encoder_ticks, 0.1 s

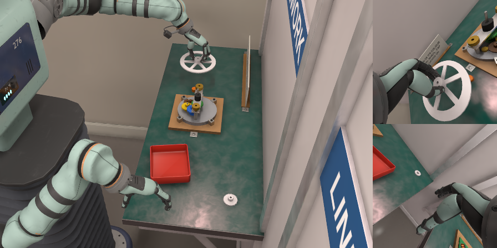R joints 17 14 -22 126 49 -118 59, 408 -114 163, 0 0 -100, 96 26 0, 81, tips 13 -10 103, 18 89 104, 3 90 105. L joints -8 64 9 86 88 -57 2, 387 576 109, 0 0 -100, -100 0 0, 20, tips 13 -23 104, 20 -55 106, 5 -55 105. Torso joints 333. Base. Camera 614 -592 928, -16 70 -70, 97 23 1
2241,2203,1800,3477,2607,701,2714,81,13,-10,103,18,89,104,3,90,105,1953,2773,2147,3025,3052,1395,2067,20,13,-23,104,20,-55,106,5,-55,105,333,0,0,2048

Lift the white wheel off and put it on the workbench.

2240,2204,1799,3475,2605,705,2712,81,13,-10,103,18,89,104,3,90,105,1988,2739,2163,2889,3087,1401,1940,5,15,-46,96,18,-41,101,5,-45,101,334,0,0,2048
